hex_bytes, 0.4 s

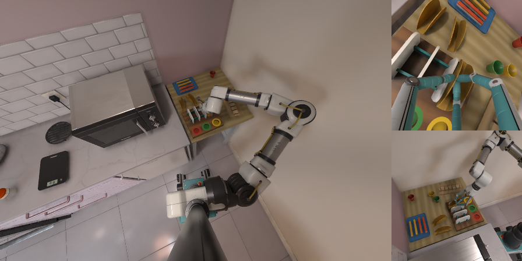R 63 822 532, -10 84 53, 90 -15 41, 2, tips 0 -10 199, 5 3 199, -5 3 199. Base. Camera 1815, 0 92 38, 100 0 0

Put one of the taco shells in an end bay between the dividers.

7E27F6827800800800FFF800800800800800800800800800800800800
